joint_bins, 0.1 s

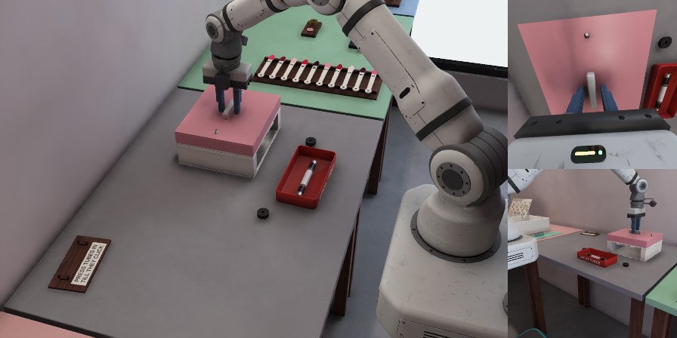R joints 27 49 78 0 53 -118, 634 -296 122, 0 0 -100, -100 -2 0, 30. Torso joints 535. Base. Camera 119 924 992, 27 -73 -63, -94 -33 -2

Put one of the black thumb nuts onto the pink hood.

128 127 127 128 130 128 71 128 128 128 128
